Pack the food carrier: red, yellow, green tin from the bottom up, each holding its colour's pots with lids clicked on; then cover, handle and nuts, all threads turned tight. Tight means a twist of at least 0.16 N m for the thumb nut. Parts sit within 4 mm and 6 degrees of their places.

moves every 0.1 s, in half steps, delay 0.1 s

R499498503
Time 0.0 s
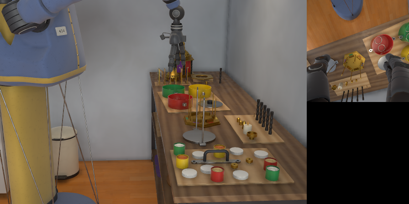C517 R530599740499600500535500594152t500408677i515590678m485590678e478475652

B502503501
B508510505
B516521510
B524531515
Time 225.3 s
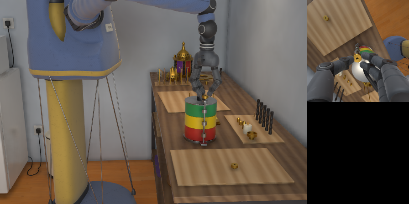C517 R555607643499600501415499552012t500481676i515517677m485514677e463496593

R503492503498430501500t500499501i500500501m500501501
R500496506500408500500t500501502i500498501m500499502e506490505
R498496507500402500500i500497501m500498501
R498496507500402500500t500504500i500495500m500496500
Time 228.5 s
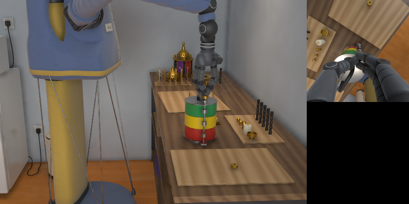C517 R556608644499600500410499457000t500491676i515503676m485504676e465493595

R495508497500604500500t500514494i500494497m500492497e495522491
R495508497500602500500t500524487i500486493m500485493e498524492
R495508497500602500500t500527485i500484492m500482491e496518493
R492506496501602502500t500526485e496518493
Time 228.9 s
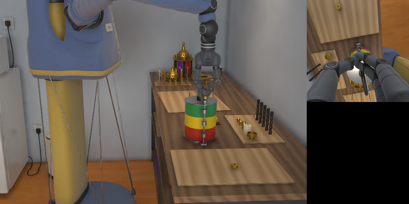C517 R557608644500600500407500537000t500492676i515501676m485501676e464496594

R491506497501602502500
R489506497501604502500e493520492
R487506500501602502500e494514494
R488506502503602501500e494516494
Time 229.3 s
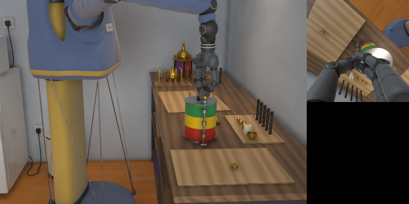C517 R556608643500600501447500585000t500492676i515501675m485501675e463498593

R487506504503602501500e493520492
R487506504503602501500e496522493
R487506506501602502500e498518494
R488506510503602501500e499516496
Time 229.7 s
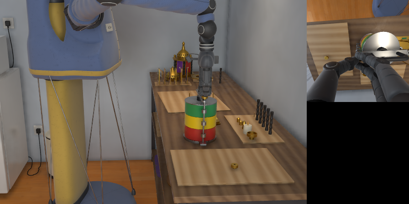C517 R555608642501600500517499599000t500492676i515501675m485500675e462500592

R491506511503600501500e496514495
R491506511503598501500e499516496
R493506513503598501500e501520496
R495506512502598499500e499514496
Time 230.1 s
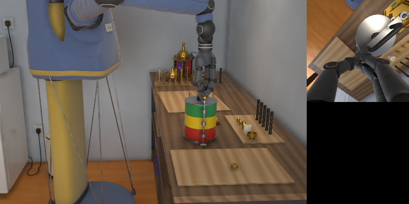C517 R554608642501600500577500563000t500492676i515501675m485500675e461502591

R497506511502598499500
R499506509502598499500
R500506508502596499500e499514496
R500506508501598497500i500485492e496514495
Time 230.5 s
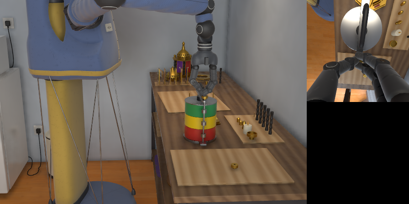C517 R554608644500600499600500499000t500493675i515501675m485500675e462504591

R500506506501600497500e499516496
R499498504502580499500e497508497
R499488504502542499500e496490501
R499484503500496500500e492474502
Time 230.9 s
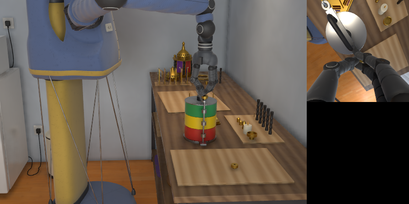C517 R554608644500600499582500443000t500493675i515501675m485501675e463504591

R496484501499452498500e493474504
R496492501499424498500t500520489i500488494m500488494e492486500
R496496499500412500500
R497498499500408500500
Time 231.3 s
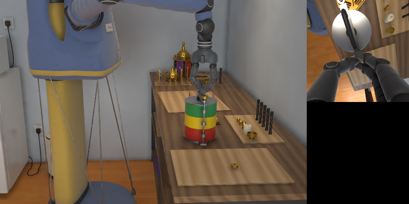C517 R554606644501600500597499476000t500493675i515501676m485501676e462499592

R499498498500406500500i500488494m500488494e498498501
R500496500498404501500
R500494500498404501500t500516492i500491496m500491496
R500498500500406500500t500511494i500495497m500495497e501496502
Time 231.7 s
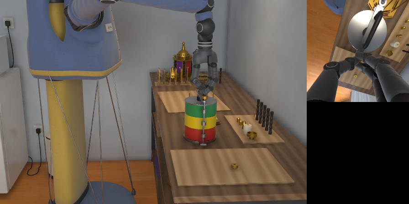C517 R554606643501600500586499551000t500493675i515502676m485501676e461498592

R502498499500404500500t500505497i500499499m500499499
R502496499499402498500t500501499i500502501m500503501
R501496502498402501500t500499500i500504502m500504502e503494501
R501498502498400501500t500499500i500503501m500503501
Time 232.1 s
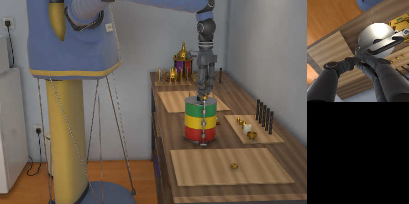C517 R554606643500600501532499595000t500492675i515504677m485504677e461497593

R503496503498400501500e506490505
R503498503500402500500
R501496504500400500500e504488505
R501498504500400500500
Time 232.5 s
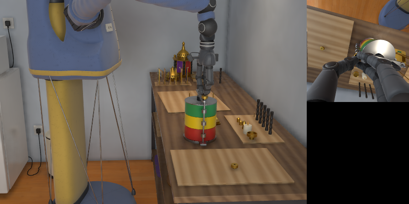C517 R555606643499600501470499595000t500491675i515506677m485506677e462495594

R502496506497400499500t500501500
R500498506497402499500e506492505
R500496506500402500500i500499500
R500496506500402500500m500499500e504488505
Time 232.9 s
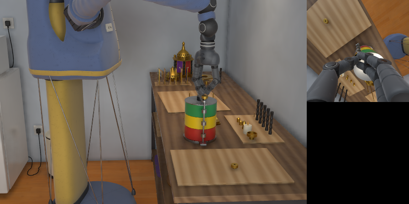C517 R556606643499600500414499551000t500492676i515506677m485506677e463492595

R499498504500400500500
R497496505498402501500t500501500
R498496507498404501500
R498496507499404498500i500499500m500499500
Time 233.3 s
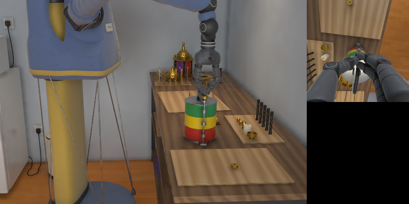C517 R556606644499600500404499473000t500492676i515506677m485506677e465489596

R495498506500402500500t500502500
R494498506500402500500
R495496506500400500500e499488504
R495496506500400500500t500500499
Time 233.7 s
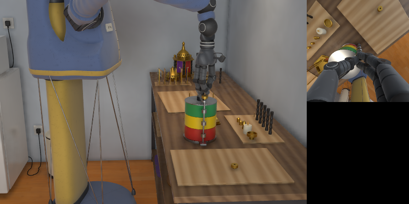C517 R555606645499600500438499422000t500492676i515506678m485506678e465489596

R495494504497400499500i500499500m500499500
R495498504497400499500t500501500e496492501
R496498501500402500500t500502500
R494496502500400500500
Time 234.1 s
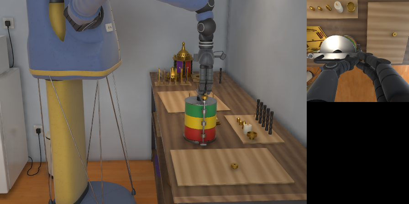C517 R555606645500600499506499400000t500492676i515506678m485505678e464485597

R494502502500422500500t500501500e498496501
R497514503500460500500m500500499
R499516503m500500499
hold
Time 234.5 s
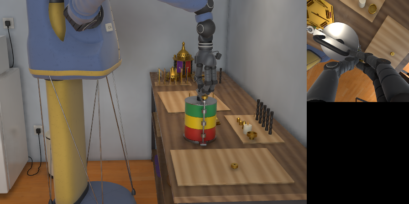C517 R554608645500600499549499413000t500492677i515505677m485505677e464484598

Rt500501499
Rt500502499m500500501
hold
R497508503501510502500
R499508504501544502500
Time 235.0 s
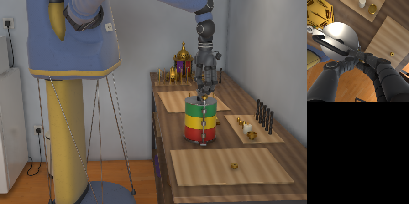C517 R555608645500600499547499412000t500492676i515505677m485505677e464484598

R499508504500580500500
R499508504500598500500e505520494
R499508504502604499500e503518495
R499510503502604499500e503520495
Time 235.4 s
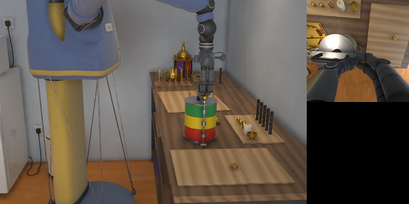C517 R555608645500600499495499400000t500492676i515505677m485505677e465486597

R499510503502602499500m500499500e502524493
R497510503503600501500e504526492
R497510503503602501500e501526491
R497508503500602500500e500524492
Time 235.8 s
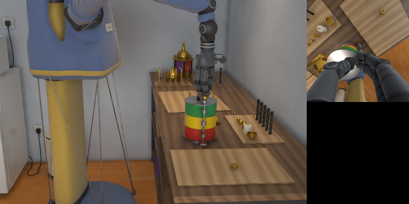C517 R556608644499600500430499429000t500492676i515504677m485506677e465488597

R497508503500602500500e500524492
R496508501502602499500e498522492
R496508501502604499500e495520491
R496508501503602501500e497524490
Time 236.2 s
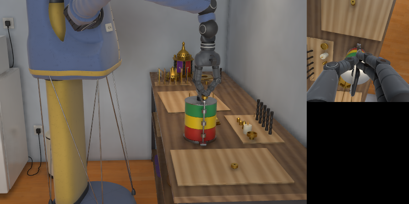C517 R556608644500600500400500493000t500492676i515503677m485505677e465491596

R494508502503602501500e498522492
R494508500500602500500t500504498i500501500m500498500
R494508500500602500500t500513494i500494498m500492498
R492508502503604501500t500524486i500485492m500482492e495524491
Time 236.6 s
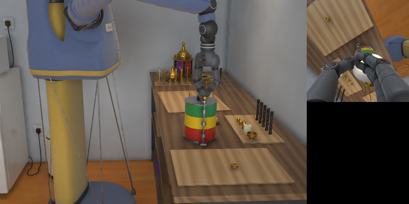C517 R556608643500600500421500561000t500491676i515503676m485504676e464494594

R492508502503602501500t500527484i500483491m500480490e496518493
R490508503501602502500m500482491e496518493
R487506504501602502500t500526485e493520492
R487506506503602501500e493520492
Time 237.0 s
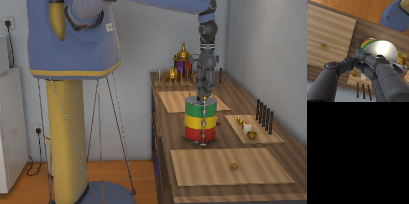C517 R556608642500600500481500598000t500492676i515501675m485500676e463497593

R488506508503602501500i500485492e493518492
R490506509503602501500e496518493
R491506511502602499500e496518495
R495506512502600499500e498518494
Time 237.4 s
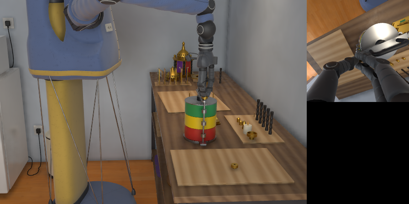C517 R554608642501600500559500581000t500492676i515501675m485500676e461499592

R495506510502598499500e498518494
R497506509504596499500e499516496
R499506509504596499500e499514498
R499506509502598499500
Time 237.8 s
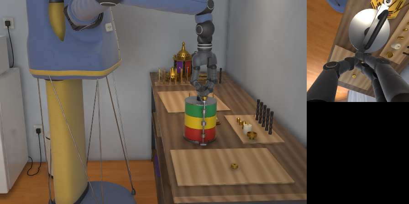C517 R554608643501600499594499533000t500492676i515501675m485500676e462501592

R499506509502598499500
R499506509502598499500e501518496
R500506508502600499500e501512497
R498498507502576499500e500502500
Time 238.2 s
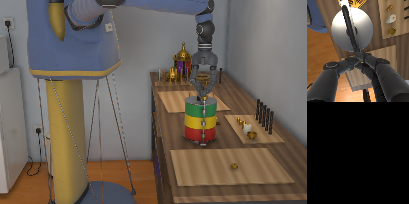C517 R554608644501600499590499456000t500493675i515501675m485500675e463503592

R497488505502538499500
R497484503500490500500t500516492i500492496m500493496e492476502
R496488501500448500500t500515493i500493497e493472504
R496492501500424500500t500516492i500492496e494484502
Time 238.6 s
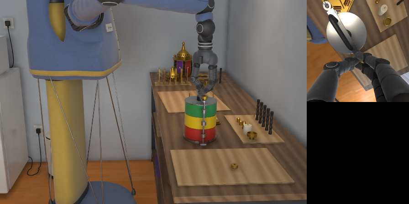C517 R554607644500600499587499451000t500493675i515502676m485501676e462500592

R498496501500412500500t500517491i500490495m500490495e495498497
R499496498500406500500t500515493i500491496m500491496
R499498498498404501500t500515492e495498497
R499498498498404501500t500513493i500492496m500493496
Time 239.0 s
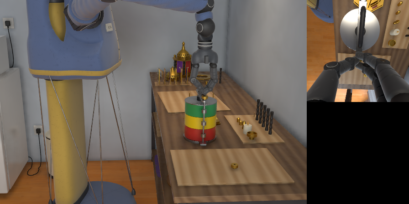C517 R554607644501600500599499513000t500493676i515502676m485502676e461497592

R500496500500404500500t500508496i500497498m500497498e499490503
R500496500500404500500t500505497i500499499m500499499
R500496500499404498500t500503498i500501500m500501500
R500498500497404499500t500499500i500503501m500503501e501496502
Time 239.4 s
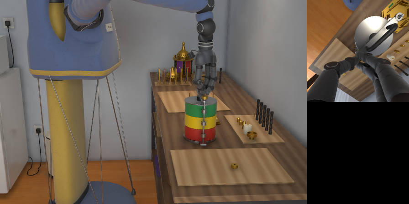C517 R554606643500600501567499574000t500493676i515504676m485503676e461495593

R503498501498402501500i500502501
R503496503498400501500e506490505
R501498502500400500500
R501496502500400500500e504490505
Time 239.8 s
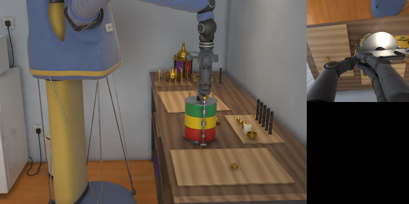C517 R555607643500600501493499600000t500492676i515505677m485505677e462493594

R501496504500400500500
R502496506497402499500
R502498506497402499500
R502496506498404501500
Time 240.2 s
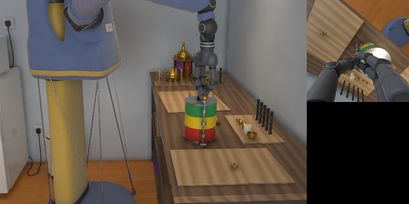C517 R555607643500600501436499576000t500492676i515505677m485505677e463491595

R500496506500404500500
R500496506500402500500e503492503
R497498505500402500500
R498496507498400501500
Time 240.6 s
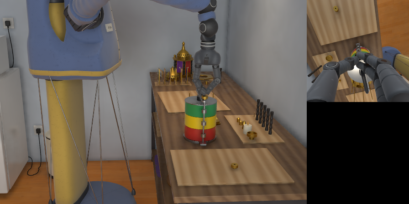C517 R556606644499600501401499516000t500492676i515505677m485505677e464490596

R498498507498400501500e504488505
R498496507499400498500t500501499
R496496508500400500500m500500501e499486504
R495498504500400500500
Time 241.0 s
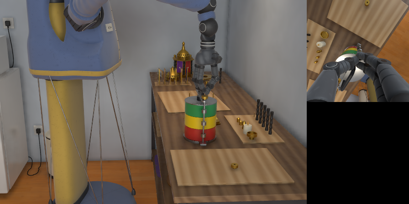C517 R556607645499600500421499438000t500492675i515505677m485506677e465486597

R497496505500400500500t500501500i500500501
R495496504498400501500m500499500e499490503
R495496504498400501500i500499500
R495496504500402500500e497486503
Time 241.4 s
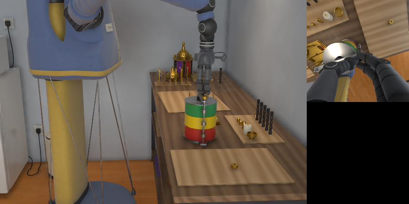C517 R555606645499600499482499402000t500492676i515505678m485505678e465483599

R492498502500400500500
R494496502499400498500
R494504502500426500500
R497514503500464500500
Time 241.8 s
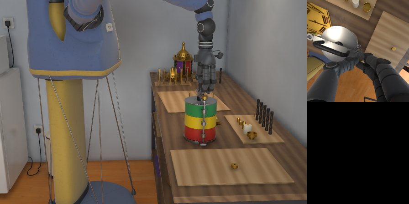C517 R554607645500600499546499411000t500492676i515505677m485505678e464481599

R499516504
Re503518495
hold
R499508503
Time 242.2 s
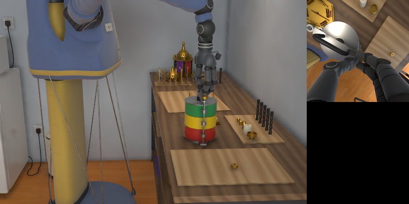C517 R554608645500600499550499413000t500492676i515505677m485504677e464482599

hold
R499508504500526500500
R499508504500566500500
R502508506502592499500e506524494
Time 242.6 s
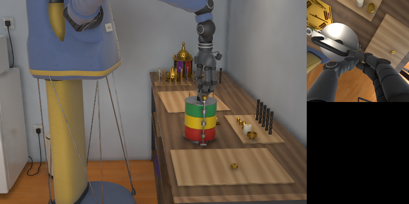C517 R554608645500600499539499408000t500492676i515504677m485504677e464483598

R501508504502600499500e505520494
R501508504502604499500e502520493
R501508502502604499500e501526491
R499508503502602499500e501526491
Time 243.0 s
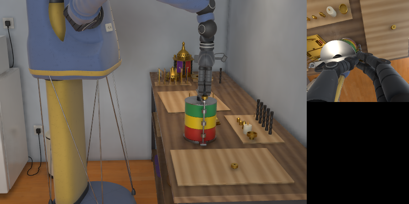C517 R556608645500600499461499408000t500492676i515504677m485505677e465486598

R498508501500602500500m500499500e501526491
R497508503500602500500e500524492
R497508503502604499500e500526492
R496508501502604499500e498520492
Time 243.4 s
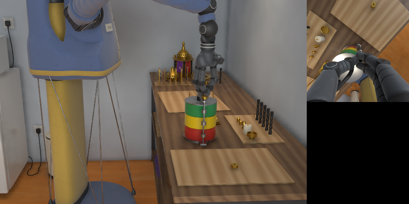C517 R556608644499600500410499457000t500492676i515503676m485505676e465490596

R498508501502604499500
R496508501500604500500
R496508501500602500500i500502501e497524490
R496508499502602499500e496520493
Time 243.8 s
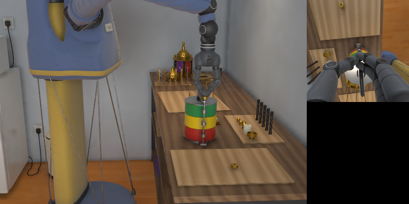C517 R556608644500600500402500520000t500491676i515503676m485504676e465492595

R494506500502604499500t500509496i500497499m500495499e493520492
R494506500503604501500t500519490i500490495m500488495
R494506500501602502500t500526485i500484492m500481491
R492506502500602500500e496518493
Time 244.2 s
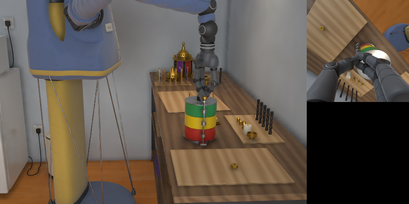C517 R556608643500600501447499585000t500492676i515501675m485501676e463496594

R491506505500602500500t500526486i500484492e494514494
R489506505502604499500e491516492
R489506505503604501500e493520492
R490506507503604501500e495524491
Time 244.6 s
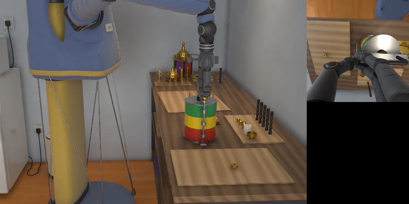C517 R555609642501600500509500600000t500492676i515500675m485500675e462497593

R492506509503600501500e496520493
R493506511502598499500e496518493
R493506511502598499500e496518493
R493506511502598499500e496518493
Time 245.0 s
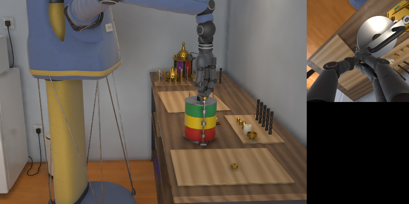C517 R554609642501600499572500570000t500492676i515500675m485500675e462499592

R495506512504598499500e496516495
R497506511504598499500e499516496
R497506511502598499500e501514497
R499506511502598499500e501514497
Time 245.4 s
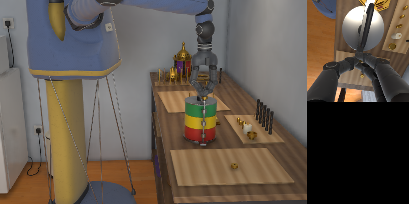C517 R554609643501600499600499507000t500493675i515501675m485500675e462501592

R499506511502596499500t500525486e501518496
R500504508502590499500e501512497
R499494504502560499500e497502499
R499484503502518499500e492484500
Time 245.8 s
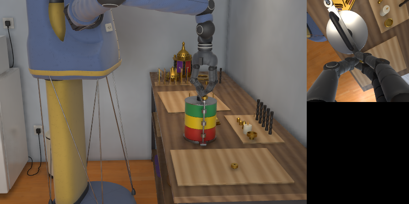C517 R554609644500600499584499446000t500493675i515501676m485500675e463502592

R496484501500472500500t500516492i500492496m500492496e490476501
R496488501500436500500t500515492m500493496e492478502
R496494501500416500500m500492496e494492500
R497496499500410500500t500517491i500490495m500490495
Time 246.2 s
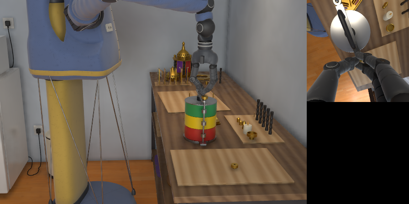C517 R554607644500600500598499478000t500493675i515502676m485502676e462497593

R497498499500408500500t500519490i500489494m500489494e496496499
R499498498500404500500
R500496500497404499500t500516491i500490495m500490495
R500498500497404499500t500512494i500493497m500493497e498494501
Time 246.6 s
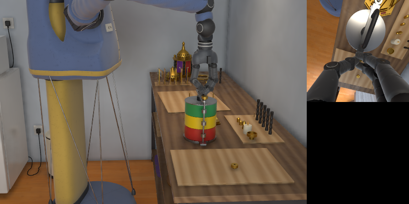C517 R554607643500600501593499537000t500494675i515502676m485502676e461496593

R500498500500404500500t500508496i500497499m500497499
R502496499500404500500t500503498i500501500m500501500
R502496499498404501500t500498500i500504501m500504501e503494503
R503496501498402501500
